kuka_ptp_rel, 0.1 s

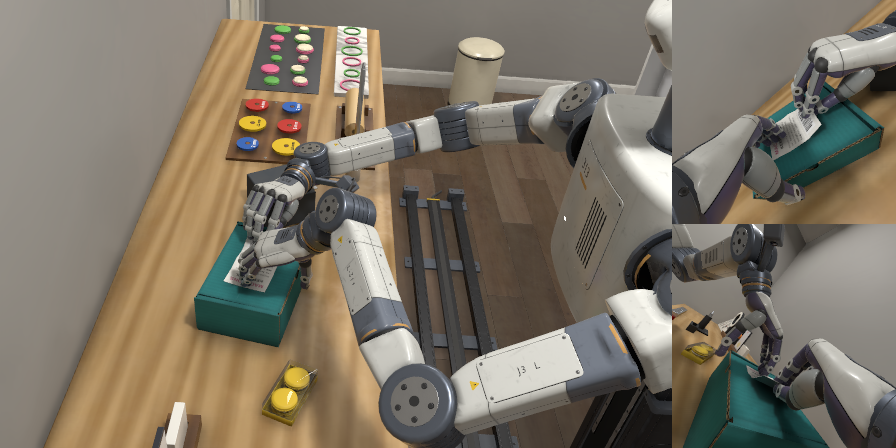R joints 40 49 -51 77 -22 47 79, 607 -175 109, 32 72 -61, 25 56 79, 0, tips 15 37 124, 20 48 125, 4 50 125, -13 47 121, -27 49 109. L joints 59 7 -69 91 26 -81 62, 575 -97 93, 3 -9 -100, -98 20 -4, 79, tips 15 0 124, 21 -94 125, 4 -94 125, -13 -94 122, -28 -95 107. Torso joints 778. Camera 510 754 893, -3 -78 -62, -100 -2 7

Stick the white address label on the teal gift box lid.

R: SET_thumb({thumb_x 0.0, thumb_y -4.9, thumb_z 1.5})
R: SET_index({index_x 0.6, index_y 1.6, index_z 0.5})
R: SET_middle({middle_x -0.1, middle_y 1.6, middle_z 0.2})
L: PTP_REL {A1 -0.19, A2 -0.04, A3 -0.10, A4 -0.23, A5 -0.19, A6 0.28, A7 0.00}
L: GRIP(79.4)
